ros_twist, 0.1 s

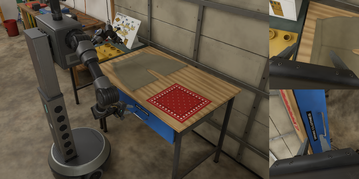R 280 -438 142, 88 1 -47, -47 -1 -88, 37. L 657 192 312, 57 -1 -82, -2 -100 0, 110. Base. Camera -484 -1535 1226, 49 66 -56, 79 -61 -3

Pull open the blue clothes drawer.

right_twist: {linear: {x: 0.000, y: 0.002, z: -0.083}, angular: {x: 0.00, y: 0.00, z: 0.00}}
right_gripper: {position: 0.037}
left_twist: {linear: {x: 0.000, y: 0.000, z: 0.000}, angular: {x: 0.00, y: 0.00, z: 0.00}}
left_gripper: {position: 0.110}
cmd_vel: {linear: {x: 0.000, y: 0.000}, angular: {z: 0.00}}
